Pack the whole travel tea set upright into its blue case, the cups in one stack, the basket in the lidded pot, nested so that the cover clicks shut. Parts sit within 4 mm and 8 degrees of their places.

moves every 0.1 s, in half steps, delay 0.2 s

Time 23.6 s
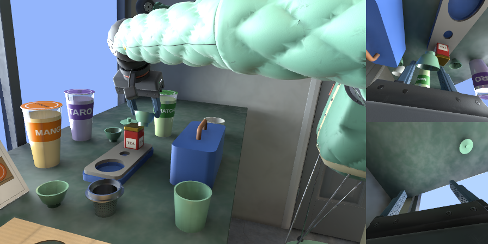C517 R459521562500600500460500408110e576492605 L479548422513585551403501524056e552493296

L478560497524502495500
L496550501517502498500
L501534502511500498500
L504518501506500499500
L504506501
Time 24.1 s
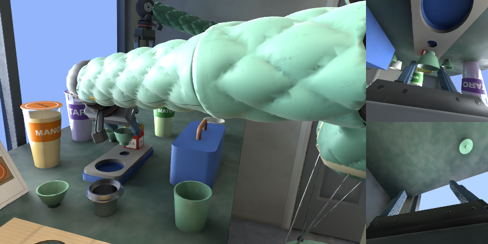C517 R459521562500600500460500408110e576492605 L468562420519568571404500526056e550500297

hold
hold
hold
L502510500499500498500
L502522500497500495500e474480523
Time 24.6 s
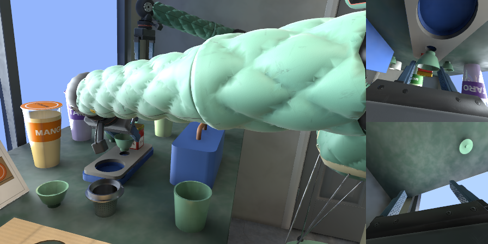C517 R459521562500600500460500408110e576492605 L468564420520566572404500526056e550500297

L504524501e476478521
L502514500
L504506499
L504500499
hold
